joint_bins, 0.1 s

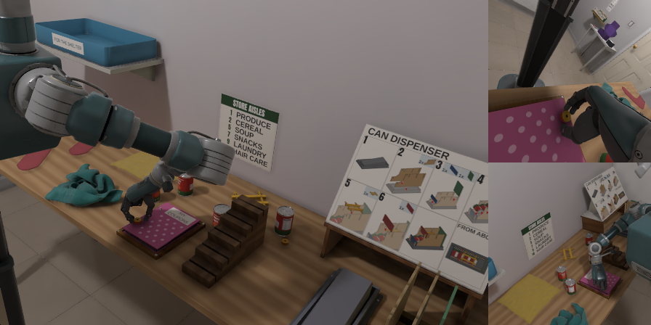R joints 65 30 -108 95 105 -58 -92, 328 -2 49, -1 1 -100, -83 56 1, 27, tips 15 26 124, 24 68 125, 6 68 126, -10 40 66, -22 39 59. Torso joints 828. Base. Camera -226 -974 861, 63 62 -47, 73 -68 10

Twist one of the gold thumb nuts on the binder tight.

129 123 128 124 128 117 114 54 128 128 128 127 128 127 128 127 128 128 128 128 128 128 128 128 128 128 128
